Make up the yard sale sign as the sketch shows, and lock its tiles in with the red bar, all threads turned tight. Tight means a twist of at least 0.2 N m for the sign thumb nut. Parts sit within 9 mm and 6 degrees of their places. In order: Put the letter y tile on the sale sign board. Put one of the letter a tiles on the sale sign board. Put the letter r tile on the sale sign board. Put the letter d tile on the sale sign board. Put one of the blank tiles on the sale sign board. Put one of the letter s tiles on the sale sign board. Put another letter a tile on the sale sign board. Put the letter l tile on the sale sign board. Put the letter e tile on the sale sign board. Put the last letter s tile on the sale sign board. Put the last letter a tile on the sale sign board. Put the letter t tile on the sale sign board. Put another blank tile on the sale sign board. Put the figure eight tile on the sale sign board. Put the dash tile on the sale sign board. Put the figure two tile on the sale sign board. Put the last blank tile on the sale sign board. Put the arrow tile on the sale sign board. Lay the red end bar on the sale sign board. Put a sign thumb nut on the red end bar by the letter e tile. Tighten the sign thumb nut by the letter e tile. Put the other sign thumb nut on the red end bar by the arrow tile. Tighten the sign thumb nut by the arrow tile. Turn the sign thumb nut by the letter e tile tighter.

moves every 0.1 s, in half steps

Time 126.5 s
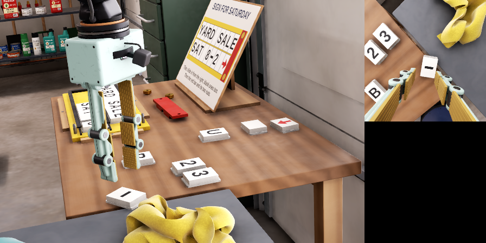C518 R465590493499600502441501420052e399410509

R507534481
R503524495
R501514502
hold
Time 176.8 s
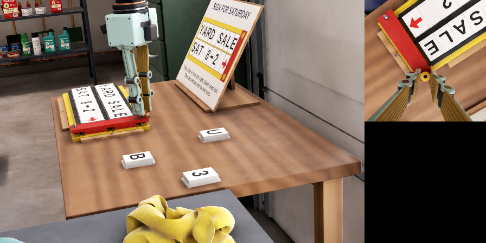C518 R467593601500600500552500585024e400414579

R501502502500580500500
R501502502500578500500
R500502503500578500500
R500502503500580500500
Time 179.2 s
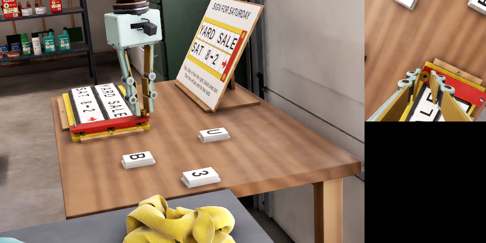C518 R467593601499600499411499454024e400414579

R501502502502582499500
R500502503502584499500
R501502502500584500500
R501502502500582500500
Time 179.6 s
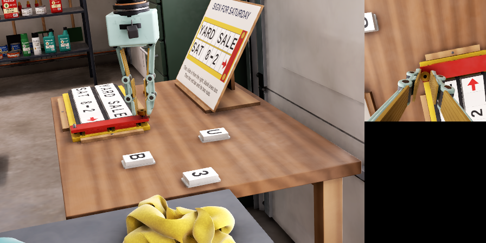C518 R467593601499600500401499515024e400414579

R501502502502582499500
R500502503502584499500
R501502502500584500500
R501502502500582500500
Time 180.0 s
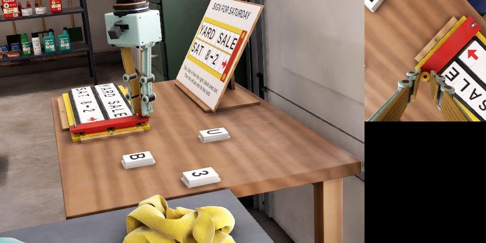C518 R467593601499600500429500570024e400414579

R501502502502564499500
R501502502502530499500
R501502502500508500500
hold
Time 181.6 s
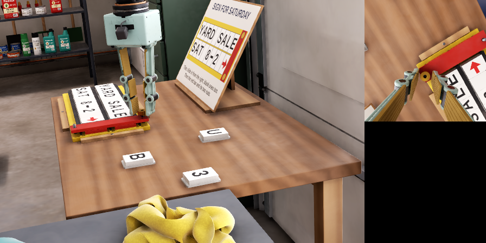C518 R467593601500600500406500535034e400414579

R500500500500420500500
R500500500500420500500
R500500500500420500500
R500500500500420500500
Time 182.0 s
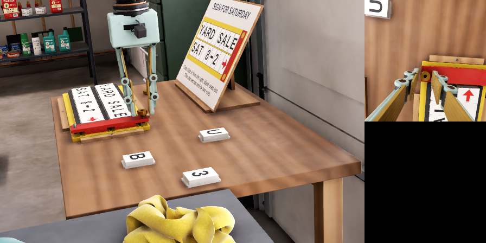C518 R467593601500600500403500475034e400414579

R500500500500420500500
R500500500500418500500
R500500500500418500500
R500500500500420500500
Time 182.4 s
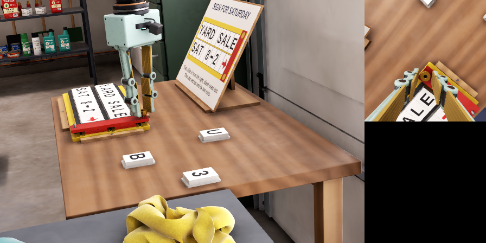C518 R467593601500600500436500423034e400414579

R500500500500420500500
R500500500500420500500
R500498500500420500500
R500498500500420500500
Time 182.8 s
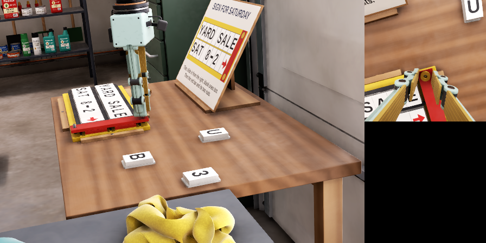C518 R467593601500600500492500400034e400414579

R500500500500420500500
R500500500500420500500
R500500500500420500500
R500500500500420500500
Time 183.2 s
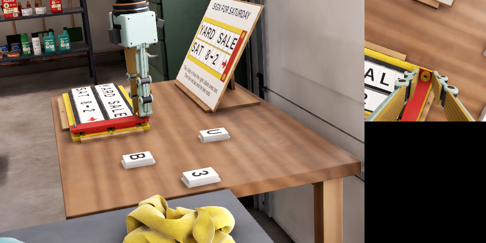C518 R467593601500600500551500414034e400414579

R500500500500420500500
R500500500500420500500
R500500500500418500500
R500500500500420500500
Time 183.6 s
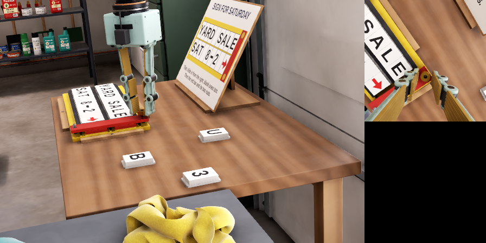C518 R467593601500600500591500460034e400414579

R500500500500420500500
R500500500500420500500
R500500500500418500500
R500500500500418500500
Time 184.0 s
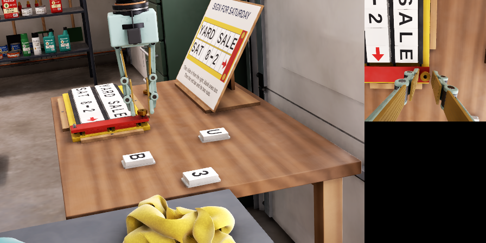C518 R467593602500600500598500520034e400414579

R500500500502420499500
R500500500502420499500
R500500500500420500500
R500500500500420500500
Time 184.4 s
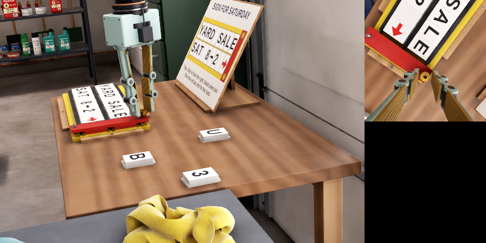C518 R467593602500600500569500573034e400414579

R500500500500420500500
R500498500500420500500
R501500502500420500500
R502500499500426500500
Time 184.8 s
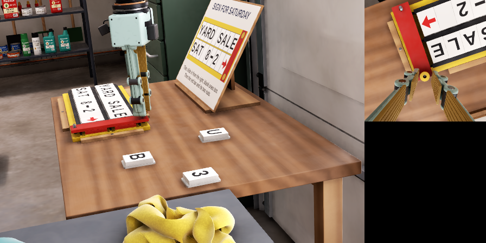C518 R467593602500600500515500599034e400414579

R500500500500456500500
R500500500
hold
hold
R500500500500500500466
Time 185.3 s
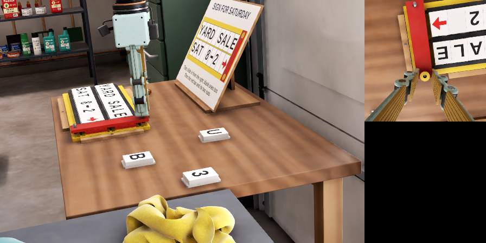C518 R467593602500600500503500600035e400414579

hold
hold
hold
hold
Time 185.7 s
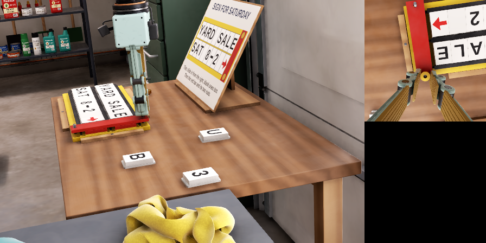C518 R467593601500600501502499600025e400414578

hold
R500500500500508500500
R500500500500538500500
R500500500500568500500
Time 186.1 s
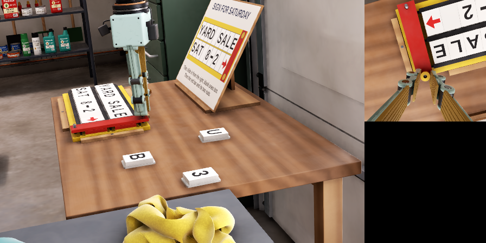C518 R467593601500600501522499598024e400414579

R500500500500580500500
R500500500500580500500
R500500500500580500500
R500500500500580500500
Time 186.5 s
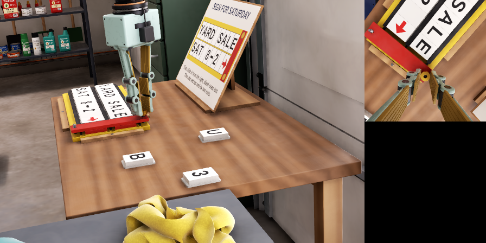C518 R467593601501600500574499567024e400414579

R500500500500580500500
R500500500500582500500
R500500500500582500500
R500500500500580500500
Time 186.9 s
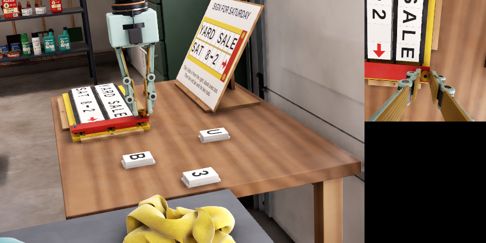C518 R467593601501600500599499512024e400414579

R500500500500580500500
R500500500500580500500
R500500500501580502500
R500500500500580500500
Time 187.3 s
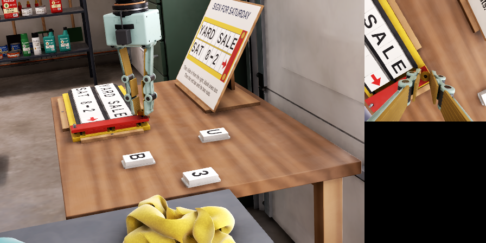C518 R467593601500600500588500453024e400414579

R500500500500582500500
R500500500500582500500
R500500500500580500500
R500500500500580500500
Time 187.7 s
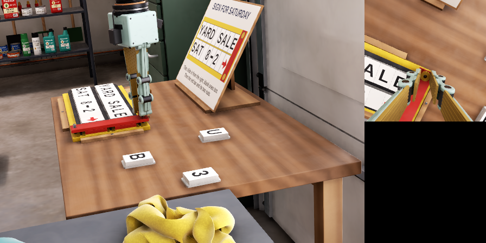C518 R467593602500600499545499410024e400414579

R500500500502582499500
R500500500502580499500
R500500500500580500500
R500500500501580502500
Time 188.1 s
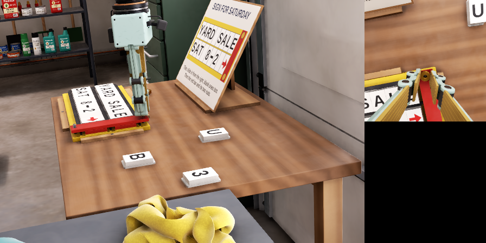C518 R467593602500600499484499401024e400414579

R500500500501580502500
R500500500500580500500
R500500500500582500500
R500500500500582500500
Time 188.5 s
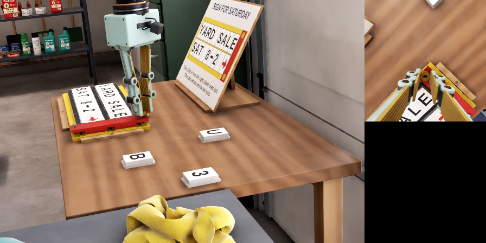C518 R467593602500600500430500428024e400414579

R500500500500580500500
R500500500500580500500
R500500500500582500500
R500500500500582500500
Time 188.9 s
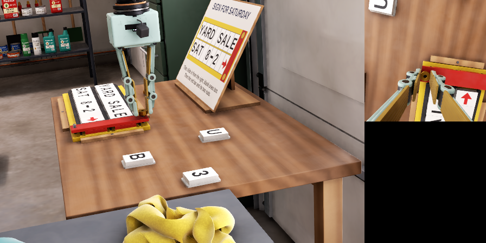C518 R467593602500600500402500482024e400414579

R500500500500580500500
R500500500500580500500
R500500500500580500500
R500500500500580500500
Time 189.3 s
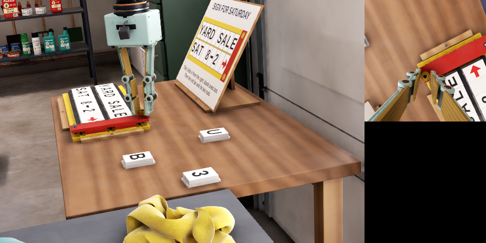C518 R467593602499600500409499542024e400414579

R500500500500580500500
R500500500500580500500
R500500500500580500500
R500500500500556500500
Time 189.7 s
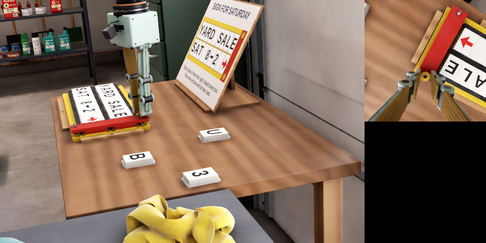C518 R467593601500600500448500585024e400414579

R500500500500524500500
hold
hold
R500500500500500500510
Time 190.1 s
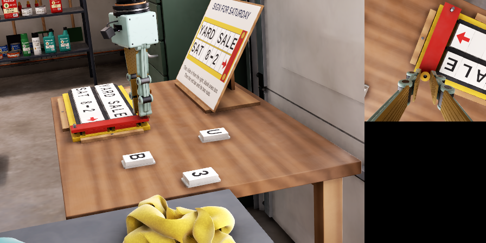C518 R467593601500600500452500588024e400414579

hold
hold
hold
R500500500500498500500
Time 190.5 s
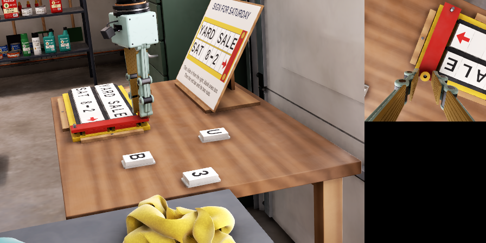C518 R467593601500600500452500588034e400414579

R500500500500476500500
R500500500500442500500
R500500500500424500500
R500500500500420500500
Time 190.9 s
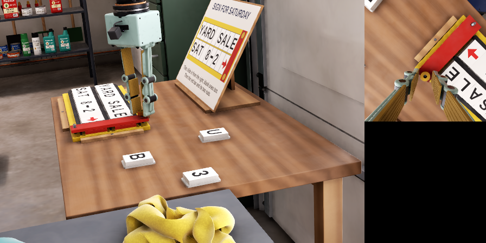C518 R467593601500600500420500560034e400414579

R500500500500418500500
R500500500500418500500
R500500500500420500500
R500500500500420500500
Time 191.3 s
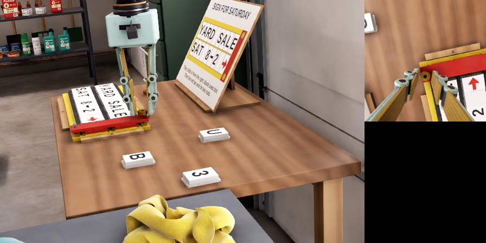C518 R467593602500600500400500502034e400414579

R500500500500420500500
R500500500500420500500
R500500500500418500500
R500500500500418500500
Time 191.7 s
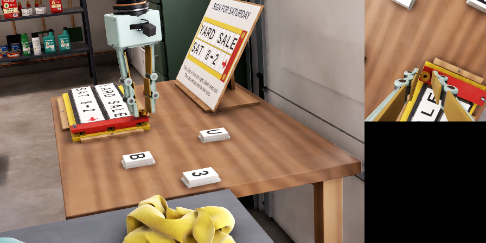C518 R467593602500600500418500443034e400414579

R500500500500420500500
R500500500500420500500
R500500500500420500500
R500500500500420500500
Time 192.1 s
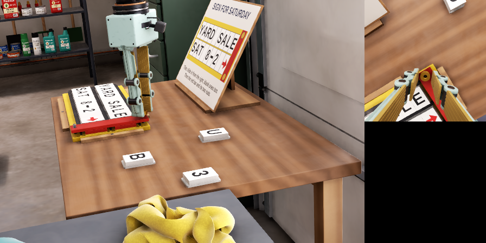C518 R467593602500600500465500406034e400414579

R500500500500420500500
R500500500500420500500
R500500500500420500500
R500500500500420500500
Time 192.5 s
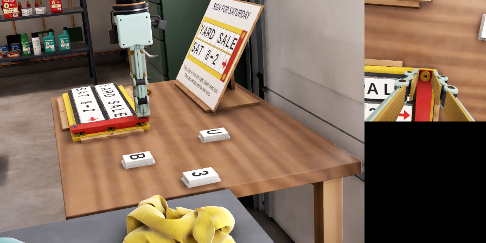C518 R467593602500600500525500403034e400414579

R500500500500420500500
R500500500500420500500
R500498500500418500500
R500498500500418500500
